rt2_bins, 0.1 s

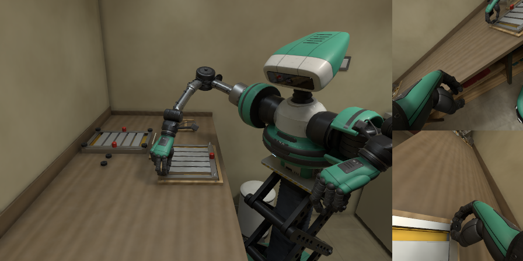R 494 -235 48, 0 0 -100, 79 61 0, 19, tips 15 29 124, 24 62 125, 6 65 126, -9 40 58, -21 40 53. L 328 310 194, -1 0 -100, -88 48 1, 16, tips 15 -31 125, 23 -61 126, 7 -62 126, -10 -40 66, -21 -39 59. Base. Camera 844 551 573, -49 -79 -38, -86 52 3

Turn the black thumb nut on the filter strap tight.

0 128 128 128 128 127 101 244 128 128 128 128 128 128 128 128 128 128 128 128 128 128 128 128 128 128 128 128 128 213 128 128 128 128 128 128 128 128 128 128 128 128 128 128 128 128 128 128
